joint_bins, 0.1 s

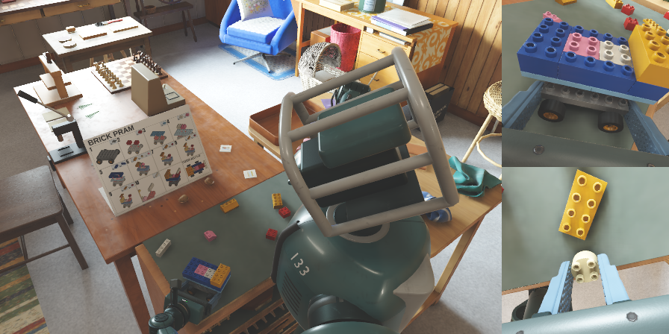R joints 61 110 -143 129 -162 31 -70, 39 -410 40, 1 0 -100, -78 -63 -1, 30. L joints 43 -3 -81 46 122 -50 80, 369 -193 39, -31 -84 -44, -94 34 1, 95. Torso joints 459. Base. Camera 169 450 1055, 6 -77 -64, -100 -7 -1

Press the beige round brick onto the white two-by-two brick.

106 136 157 132 151 124 109 50 128 128 128 127 128 128 128 192 128 128 128 128
